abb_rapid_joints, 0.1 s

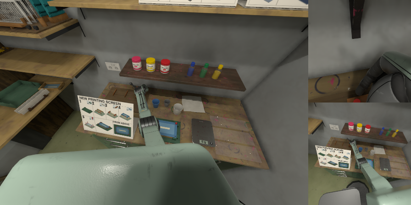R joints -100 47 39 -17 -41 76, -64 834 55, -44 37 -82, 70 72 -5, 12, tips 19 35 149, 21 78 150, 8 52 90, -13 48 80. Torso joints 737. Base. Head 86 52. Camera 35 76 811, 4 62 -78, 100 -7 0
MoveAbsJ [-100.2,46.8,38.6,-17.4,-40.7,75.8], vmax, fine, tool0;
g_MoveTo 11.8;
Set_thumb [19.0,34.5,148.8];
Set_index [20.8,78.4,150.1];
Set_middle [7.9,52.5,89.6];
Set_ring [-13.4,48.1,80.0];
Set_torso [736.9];
Set_base [0.0,0.0,0.0];
Set_head [85.9,51.6];

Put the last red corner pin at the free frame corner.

MoveAbsJ [-100.2,46.7,38.4,-17.6,-40.3,76.0], vmax, fine, tool0;
g_MoveTo 11.6;
Set_thumb [19.2,34.8,148.7];
Set_index [20.2,78.5,150.3];
Set_middle [7.9,52.6,89.8];
Set_ring [-13.4,48.1,80.1];
Set_base [0.1,0.0,0.0];
Set_head [85.8,51.5];
